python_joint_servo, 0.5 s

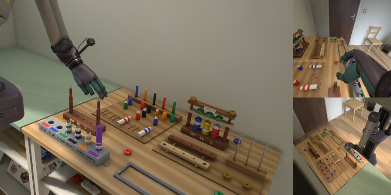R joints -19 41 -2 116 118 -59 12, 458 -60 204, 41 -31 -86, -41 -90 13, 35, tips 15 22 124, 24 72 125, 6 72 125, -10 40 66, -22 39 59. Torso joints 762. Base. Camera -162 -701 616, 75 51 -42, 60 -79 11
arm.servo_j([-0.335, 0.709, -0.036, 2.033, 2.054, -1.031, 0.208])
arm.gripper.move(0.035)
arm.move_thumb(0.015, 0.022, 0.124)
arm.move_index(0.024, 0.072, 0.125)
arm.move_middle(0.006, 0.072, 0.125)
arm.move_ring(-0.010, 0.040, 0.066)
arm.move_little(-0.022, 0.039, 0.059)
torso.move(0.762)
base.move(0.000, 0.000, 0.000)

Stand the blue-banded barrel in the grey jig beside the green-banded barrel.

arm.servo_j([0.008, 0.856, 0.042, 1.600, 2.189, -1.068, -0.630])
arm.move_little(-0.022, 0.040, 0.059)
